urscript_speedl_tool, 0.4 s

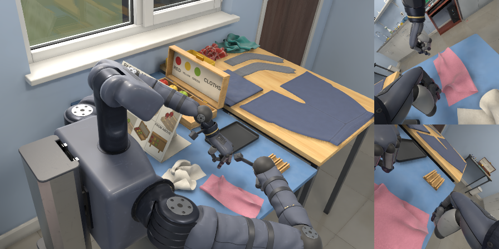R 351 988 940, 0 100 -1, 58 1 81, 0, tips 26 46 80, 16 52 126, 6 44 74, -10 41 66, -23 38 60. L 196 988 1055, -1 100 0, -86 0 51, 0, tips 22 -44 81, 17 -47 124, 6 -43 75, -10 -40 66, -22 -39 59. Base. Camera 1061, 4 60 80, 100 -7 0

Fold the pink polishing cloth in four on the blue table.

speedl(in_tool([0.025, 0.015, 0.082, 0.00, 0.02, -0.03]), a=5) # right
rq_move(255) # right
set_thumb([-0.006, 0.002, 0.002]) # right
set_index([0.004, -0.007, -0.001]) # right
set_middle([0.000, 0.000, 0.000]) # right
set_ring([0.000, 0.000, 0.000]) # right
set_little([0.000, 0.000, 0.000]) # right
speedl(in_tool([0.002, -0.013, 0.080, 0.00, -0.01, -0.05]), a=5) # left
rq_move(255) # left
set_thumb([0.000, 0.000, 0.000]) # left
set_index([0.000, 0.000, 0.000]) # left
set_middle([0.000, 0.000, 0.000]) # left
set_ring([0.000, 0.000, 0.000]) # left
set_little([0.000, 0.000, 0.000]) # left
set_base([0.000, 0.000, 0.000])
